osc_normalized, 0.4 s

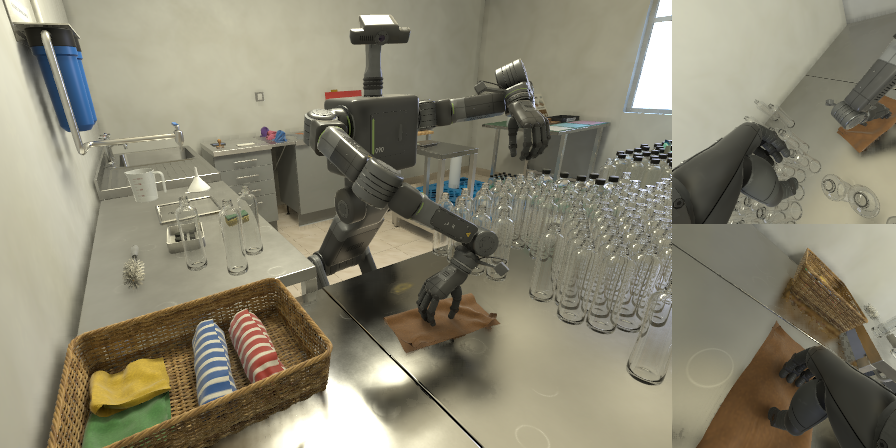R 456 -161 15, -1 -1 -100, -25 -97 1, 45, tips 14 17 124, 21 76 125, 4 77 125, -13 78 122, -27 80 109. L 429 149 393, 0 0 -100, -90 43 0, 31, tips 15 -24 124, 21 -70 125, 4 -70 125, -12 -70 122, -28 -72 109. Base. Camera 944 -806 604, -77 52 -38, 57 82 -4

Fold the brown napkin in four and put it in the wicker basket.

[0.000, 0.000, 0.000, 0.000, 0.000, 0.000, 0.77, 0.014, 0.173, -0.039, 0.000, -0.090, -0.016, 0.000, -0.055, -0.014, 0.000, -0.045, 0.000, 0.000, -0.043, 0.000, 0.002, 0.001, -0.001, 0.000, 0.000, 0.000, 0.37, 0.000, 0.000, 0.000, 0.000, 0.000, 0.000, 0.000, 0.000, 0.000, 0.000, 0.000, 0.000, 0.000, 0.000, 0.000, 0.000, 0.000, 0.000]
